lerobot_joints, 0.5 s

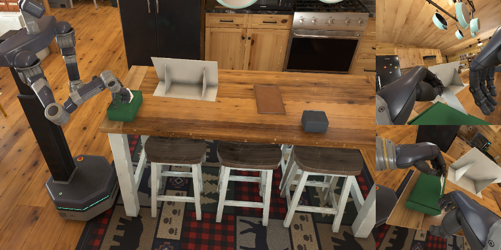R joints 39 70 -65 81 90 -90 -37, 478 -141 155, -11 -8 -99, 23 97 -11, 52, tips 14 14 125, 21 80 126, 4 80 126, -13 81 122, -28 83 109. L joints -67 23 9 89 -93 -91 91, 453 -12 184, 80 22 -56, -34 -59 -73, 0, tips 16 -50 122, 22 -55 126, 4 -47 125, -12 -43 119, -28 -49 109. Torso joints 657. Base. Camera 1077 -1553 1170, -11 77 -62, 99 13 -2
{"right_j1.pos": 39.4, "right_j2.pos": 70.4, "right_j3.pos": -64.5, "right_j4.pos": 81.0, "right_j5.pos": 89.7, "right_j6.pos": -90.4, "right_j7.pos": -37.3, "right_grip.pos": 54, "right_thumb_x.pos": 14.4, "right_thumb_y.pos": 13.7, "right_thumb_z.pos": 124.5, "right_index_x.pos": 21.1, "right_index_y.pos": 80.4, "right_index_z.pos": 125.6, "right_middle_x.pos": 4.2, "right_middle_y.pos": 80.5, "right_middle_z.pos": 125.6, "right_ring_x.pos": -12.7, "right_ring_y.pos": 81.1, "right_ring_z.pos": 121.7, "right_little_x.pos": -27.9, "right_little_y.pos": 82.8, "right_little_z.pos": 109.3, "left_j1.pos": -67.5, "left_j2.pos": 23.3, "left_j3.pos": 8.7, "left_j4.pos": 89.0, "left_j5.pos": -92.8, "left_j6.pos": -91.0, "left_j7.pos": 91.1, "left_grip.pos": 0, "left_thumb_x.pos": 15.5, "left_thumb_y.pos": -50.5, "left_thumb_z.pos": 122.1, "left_index_x.pos": 22.4, "left_index_y.pos": -54.5, "left_index_z.pos": 125.7, "left_middle_x.pos": 4.3, "left_middle_y.pos": -47.4, "left_middle_z.pos": 124.8, "left_ring_x.pos": -11.6, "left_ring_y.pos": -42.5, "left_ring_z.pos": 118.9, "left_little_x.pos": -27.6, "left_little_y.pos": -49.3, "left_little_z.pos": 109.0, "t1.pos": 656.7, "forward.pos": 0.0, "left.pos": 0.0, "turn_left.pos": 0.0}

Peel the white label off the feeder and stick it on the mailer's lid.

{"right_j1.pos": 39.1, "right_j2.pos": 70.5, "right_j3.pos": -64.5, "right_j4.pos": 80.6, "right_j5.pos": 89.6, "right_j6.pos": -90.3, "right_j7.pos": -37.4, "right_grip.pos": 54, "right_thumb_x.pos": 14.6, "right_thumb_y.pos": 13.4, "right_thumb_z.pos": 124.5, "right_index_x.pos": 21.1, "right_index_y.pos": 80.6, "right_index_z.pos": 125.7, "right_middle_x.pos": 4.3, "right_middle_y.pos": 80.6, "right_middle_z.pos": 125.8, "right_ring_x.pos": -12.7, "right_ring_y.pos": 81.6, "right_ring_z.pos": 121.7, "right_little_x.pos": -27.5, "right_little_y.pos": 83.7, "right_little_z.pos": 109.3, "left_j1.pos": -67.2, "left_j2.pos": 23.6, "left_j3.pos": 8.7, "left_j4.pos": 87.8, "left_j5.pos": -92.7, "left_j6.pos": -90.8, "left_j7.pos": 92.0, "left_grip.pos": 0, "left_thumb_x.pos": 20.6, "left_thumb_y.pos": -80.0, "left_thumb_z.pos": 104.2, "left_index_x.pos": 17.9, "left_index_y.pos": -21.3, "left_index_z.pos": 105.3, "left_middle_x.pos": 4.1, "left_middle_y.pos": -45.3, "left_middle_z.pos": 124.4, "left_ring_x.pos": -11.6, "left_ring_y.pos": -42.6, "left_ring_z.pos": 118.9, "left_little_x.pos": -27.7, "left_little_y.pos": -49.3, "left_little_z.pos": 109.0, "t1.pos": 656.7, "forward.pos": 0.1, "left.pos": -0.2, "turn_left.pos": 0.0}
